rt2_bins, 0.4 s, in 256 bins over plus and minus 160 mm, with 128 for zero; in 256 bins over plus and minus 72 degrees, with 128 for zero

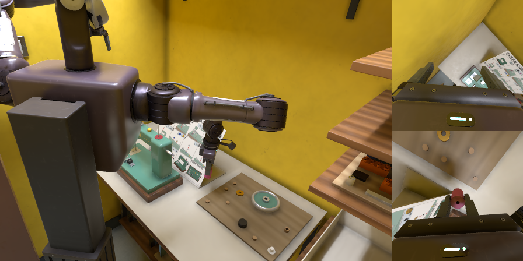R 305 -369 135, 0 0 -100, -100 9 0, 30. L 600 213 554, 39 -1 -92, -1 -100 0, 110. Base. Camera -601 -372 822, 87 7 -48, 10 -99 6

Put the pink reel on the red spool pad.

0 168 176 169 128 128 152 255 129 128 128 128 128 128 0 128 128 128
